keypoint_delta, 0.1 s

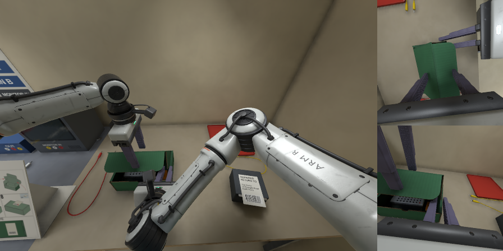R -85 448 279, -3 53 85, 100 1 2, 18. L -188 382 302, 0 100 0, 4 0 -100, 79. Base. Camera 572, 0 62 78, 100 0 0

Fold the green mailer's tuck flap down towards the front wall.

R513478488496521485496522485 L499501501501501505501500496 B500500500
